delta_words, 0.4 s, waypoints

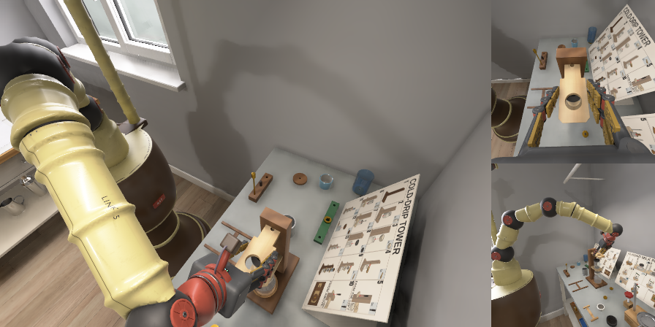R -23 537 218, 38 71 59, 84 0 -54, 59. Base. Camera 838, -6 74 68, 100 8 0

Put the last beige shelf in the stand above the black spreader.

R right 6 away 8 tipaway 0 close 9 B500500500
